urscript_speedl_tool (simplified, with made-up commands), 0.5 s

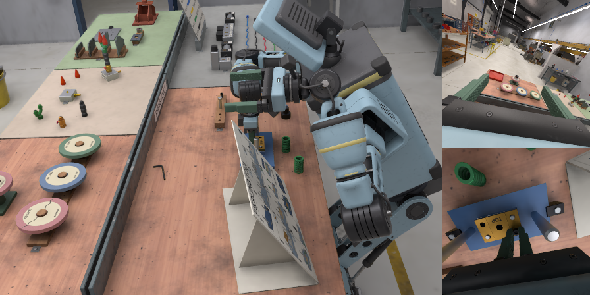R 50 938 1478, 1 100 0, -8 0 -100, 12. L -6 501 1016, -99 7 15, 14 -16 98, 110. Base. Camera 1013, -4 54 84, 100 7 0

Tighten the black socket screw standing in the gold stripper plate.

right: speedl(in_tool([0.000, -0.001, 0.000, 0.00, -0.01, 2.07]), a=5)
right: rq_move(255)
left: speedl(in_tool([0.000, 0.000, 0.000, 0.00, 0.00, 0.00]), a=5)
left: rq_move(0)
set_base([0.000, 0.000, 0.000])
